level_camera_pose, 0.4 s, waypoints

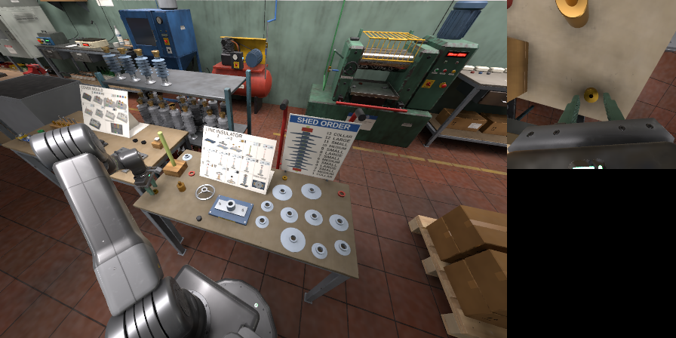R -545 728 573, 0 100 0, 11 0 -99, 44. Base. Head -62 45. Camera 764, 0 71 71, 100 0 0
R364682393500600500511500401044 B500500500 E500500

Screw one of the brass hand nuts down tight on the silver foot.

R364687393500600500511500401044
